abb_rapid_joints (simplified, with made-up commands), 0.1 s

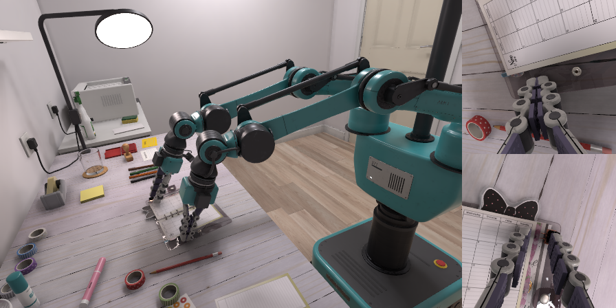R joints -1 78 101 -9 63 -7, 918 -200 34, 46 -13 -88, 12 -97 20, 25. L joints -11 75 104 0 68 101, 871 11 22, 37 -8 -93, -93 -1 -37, 0. Torso joints 52. Camera 928 556 499, -32 -84 -43, -92 39 -8
T_ROB_R: MoveAbsJ [-0.8,77.9,100.6,-8.6,62.6,-6.9], v10, fine, tool0;
T_ROB_R: g_MoveTo 25.1;
T_ROB_L: MoveAbsJ [-11.2,74.8,103.9,0.2,67.8,101.1], v10, fine, tool0;
T_ROB_L: g_MoveTo 0.0;
Set_torso [51.6];

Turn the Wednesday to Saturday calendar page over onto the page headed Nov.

T_ROB_R: MoveAbsJ [-1.5,78.2,101.0,-9.0,62.7,-6.1], v50, fine, tool0;
T_ROB_R: g_MoveTo 25.4;
T_ROB_L: MoveAbsJ [-11.2,75.3,103.7,0.2,68.0,101.1], v20, fine, tool0;
T_ROB_L: g_MoveTo 0.4;
